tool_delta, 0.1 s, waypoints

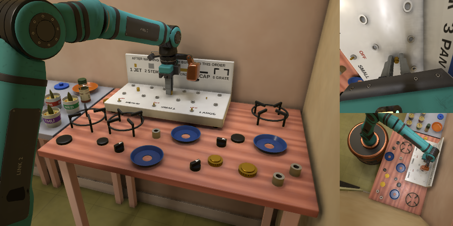R -13 453 1027, 0 100 -1, 32 1 95, 17. Camera 522, -1 48 88, 100 2 0

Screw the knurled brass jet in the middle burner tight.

R490495500500500500500
